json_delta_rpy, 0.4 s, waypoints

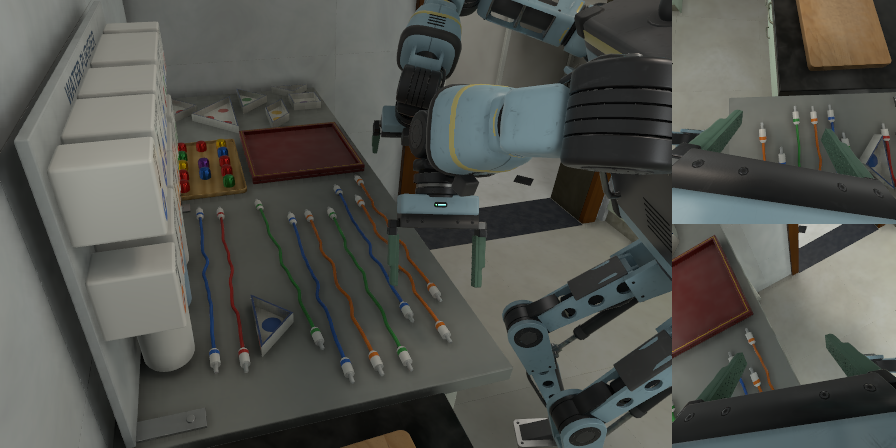R 474 -223 925, 1 -54 -84, -100 0 -1, 110. L 471 223 929, 1 54 -84, 100 1 1, 110. Base. Camera 617 800 1409, 0 -83 -56, -100 -1 1

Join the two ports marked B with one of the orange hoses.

{"right": {"position": {"x": 0.2, "y": 0.4, "z": -0.4}, "rotation": {"roll": 0.0, "pitch": 0.1, "yaw": 0.0}}, "left": {"position": {"x": 0.4, "y": 0.4, "z": -0.3}, "rotation": {"roll": 0.0, "pitch": 0.1, "yaw": 0.1}}, "base": {"forward": 97.7, "left": -44.6, "turn_left": 10.5}}
